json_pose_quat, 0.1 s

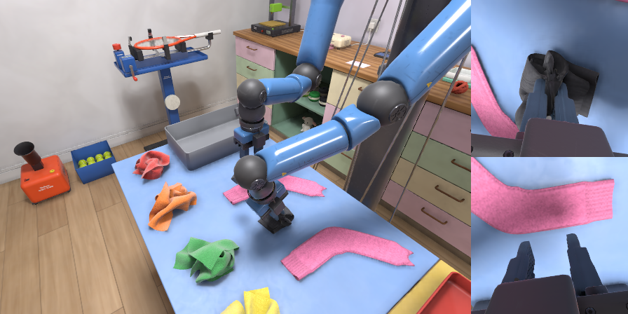R 471 -100 102, 0 0 -100, 100 0 0, 40. L 504 63 36, -43 -2 -90, 90 4 -43, 11. Base. Camera 850 402 607, -42 -66 -62, -83 56 -3
{"right": {"position": [0.471, -0.100, 0.102], "rotation": [0.002, -0.706, -0.708, 0.000], "gripper": 0.040}, "left": {"position": [0.504, 0.063, 0.036], "rotation": [0.151, -0.673, -0.707, 0.158], "gripper": 0.011}, "base": [0.000, 0.000, 0.000]}

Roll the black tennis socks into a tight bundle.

{"right": {"position": [0.472, -0.100, 0.102], "rotation": [0.002, -0.705, -0.709, 0.000]}, "left": {"position": [0.507, 0.063, 0.036], "rotation": [0.146, -0.676, -0.706, 0.153], "gripper": 0.007}}
